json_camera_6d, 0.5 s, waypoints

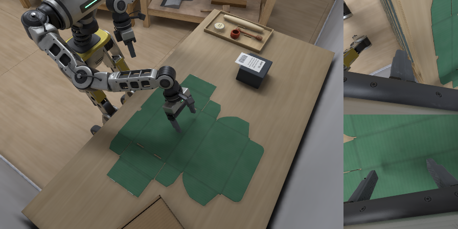R 55 21 884, 35 69 63, -55 70 -45, 96. L -167 -259 970, 16 69 71, 36 63 -69, 0. Base. Camera 1696, 0 -54 -84
{"right": {"position": [0.055, 0.021, 0.884], "rotation": [0.756, 0.191, -0.626, -0.552, 0.699, -0.454], "gripper": 0.096}, "left": {"position": [-0.167, -0.259, 0.970], "rotation": [0.919, -0.367, 0.146, 0.360, 0.627, -0.691], "gripper": 0.000}, "base": [0.000, 0.000, 0.000]}

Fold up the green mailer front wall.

{"right": {"position": [0.055, 0.036, 0.908], "rotation": [0.759, 0.191, -0.622, -0.545, 0.708, -0.449], "gripper": 0.096}, "left": {"position": [-0.219, -0.278, 0.989], "rotation": [0.611, -0.672, 0.418, 0.736, 0.289, -0.612], "gripper": 0.000}, "base": [0.000, 0.000, 0.000]}
